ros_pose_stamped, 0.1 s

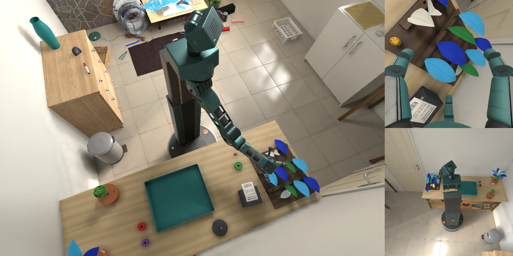R 586 260 183, 33 47 -82, 92 4 39, 148, tips 0 -84 153, 73 42 153, -73 42 153. Base. Camera 610 -311 1478, -36 18 -92, 47 88 -1
pose: {position: {x: 0.5862, y: 0.2600, z: 0.1832}, orientation: {x: -0.626, y: -0.720, z: -0.298, w: 0.032}}
gripper: {position: 0.1478}
thumb: {thumb_x: 0.0000, thumb_y: -0.0842, thumb_z: 0.1525}
index: {index_x: 0.0727, index_y: 0.0420, index_z: 0.1526}
middle: {middle_x: -0.0727, middle_y: 0.0420, middle_z: 0.1526}
base: {forward: 0.0000, left: 0.0000, turn_left: 0.000}

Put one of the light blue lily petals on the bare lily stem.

pose: {position: {x: 0.5827, y: 0.2470, z: 0.1790}, orientation: {x: -0.606, y: -0.717, z: -0.342, w: 0.022}}
base: {forward: -0.0001, left: 0.0000, turn_left: 0.001}
